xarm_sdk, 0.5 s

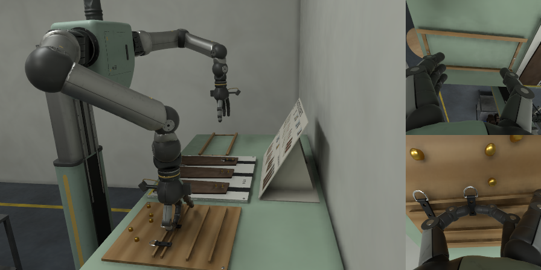R 438 -404 12, 0 0 -100, 1 100 0, 8, tips 0 -16 130, 23 102 129, 0 10 131, -23 103 129. L 455 390 145, 0 -1 -100, -1 -100 1, 105, tips 0 62 145, 23 -60 147, 0 -61 146, -23 -61 146. Base. Camera 718 -1165 505, -22 94 -28, 98 21 -6
right.set_servo_cartesian([437.5, -403.6, 11.6, -179.8, 0.3, 179.2])
right.set_gripper_position(53)
right.move_thumb(0.0, -15.5, 129.7)
right.move_index(23.0, 102.3, 129.3)
right.move_middle(0.0, 10.0, 131.2)
right.move_ring(-23.0, 102.7, 129.1)
left.set_servo_cartesian([455.4, 389.9, 144.9, 179.3, 0.1, -0.5])
left.set_gripper_position(710)
left.move_thumb(0.0, 62.3, 144.9)
left.move_index(23.0, -60.5, 146.6)
left.move_middle(0.0, -60.7, 146.4)
left.move_ring(-23.0, -60.8, 146.1)
base.move(0.0, 0.0, 0.0)

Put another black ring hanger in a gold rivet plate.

right.set_servo_cartesian([439.7, -394.1, 39.5, -179.8, 0.3, 179.1])
right.set_gripper_position(0)
right.move_thumb(0.0, -9.8, 126.4)
right.move_index(23.0, 90.3, 138.9)
right.move_middle(0.0, 0.8, 126.2)
right.move_ring(-23.0, 91.6, 138.5)
left.set_servo_cartesian([455.8, 389.7, 144.7, 179.3, 0.1, -0.5])
left.set_gripper_position(711)
left.move_thumb(0.0, 63.0, 144.9)
left.move_index(23.0, -60.9, 146.9)
left.move_middle(0.0, -60.6, 146.3)
left.move_ring(-23.0, -60.9, 146.0)
base.move(0.1, 0.0, 0.0)
